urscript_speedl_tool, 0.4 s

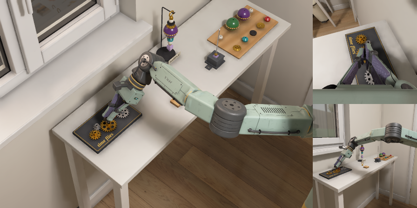R -148 1470 1105, -59 73 -35, -51 0 86, 3. Camera 1541, 1 79 62, 100 -1 0

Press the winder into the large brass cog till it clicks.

speedl(in_tool([-0.008, -0.001, 0.010, 0.00, 0.00, 0.00]), a=5)
rq_move(255)
